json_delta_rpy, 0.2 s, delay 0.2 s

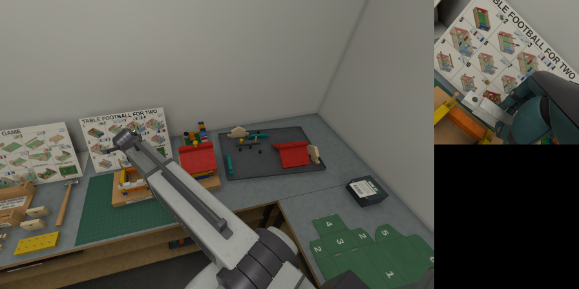R 761 77 190, 3 0 -100, 96 -27 3, 13, tips 14 33 121, 24 61 123, 6 61 123, -8 29 64, -17 31 56. Base. Head -36 46. Camera 19 125 912, 56 -40 -72, -58 -81 0

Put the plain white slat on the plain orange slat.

{"arm": {"position": {"x": 2.6, "y": 4.0, "z": -5.9}, "rotation": {"roll": 0.1, "pitch": 0.0, "yaw": -0.2}, "grip": 0.01}}
